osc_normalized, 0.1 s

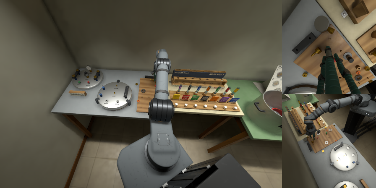R 634 -387 63, 6 -4 -100, -54 -84 1, 37. Base. Head -28 51. Camera 7 133 832, 55 -29 -78, -47 -88 0

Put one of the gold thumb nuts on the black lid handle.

[0.000, -0.002, -0.004, 0.002, -0.002, 0.005, 0.43, 0.000, 0.000, 0.000, 0.000, 0.000]
